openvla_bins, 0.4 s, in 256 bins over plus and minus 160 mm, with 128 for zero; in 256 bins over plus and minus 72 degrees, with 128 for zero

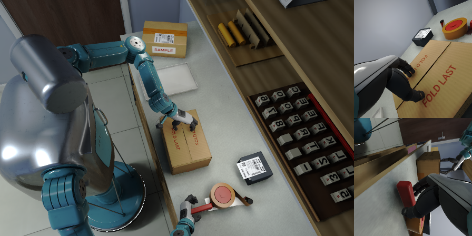R 84 397 1072, 58 23 78, -29 -84 46, 47, tips 15 15 125, 21 77 126, 4 78 125. L 30 49 1158, -2 52 86, -100 0 -2, 57, tips 15 -12 124, 21 -86 125, 4 -83 124. Base. Camera 1161, 4 -49 -87

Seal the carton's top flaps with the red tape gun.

129 128 130 128 128 128 113 128 131 128 128 124 128 128 124 128 128 128 128 128 128 128 170 128 128 128 128 128 128 128 128 128 128 128 128
